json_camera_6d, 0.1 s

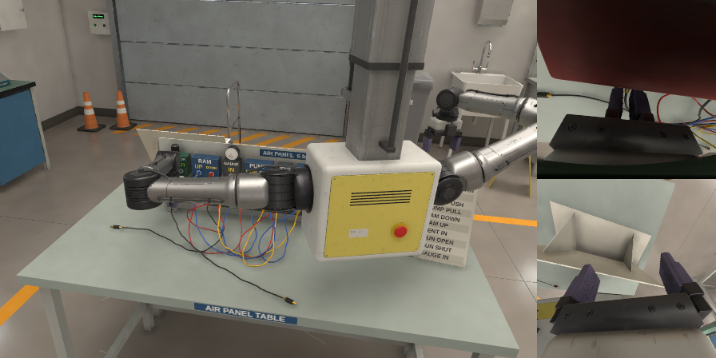R 607 -114 1449, -3 90 43, 99 -4 15, 94. L -359 87 1544, -1 88 48, 98 9 -15, 13. Base. Camera 828, 3 -90 -43
{"right": {"position": [0.607, -0.114, 1.449], "rotation": [-0.152, -0.425, 0.892, 0.988, -0.042, 0.148], "gripper": 0.094}, "left": {"position": [-0.359, 0.087, 1.544], "rotation": [0.178, -0.471, 0.864, 0.984, 0.092, -0.153], "gripper": 0.013}, "base": [0.000, 0.000, 0.000]}

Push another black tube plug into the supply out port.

{"right": {"position": [0.607, -0.114, 1.449], "rotation": [-0.152, -0.425, 0.892, 0.988, -0.042, 0.148], "gripper": 0.094}, "left": {"position": [-0.358, 0.085, 1.548], "rotation": [0.171, -0.476, 0.863, 0.985, 0.099, -0.140], "gripper": 0.000}, "base": [0.000, 0.000, -0.001]}
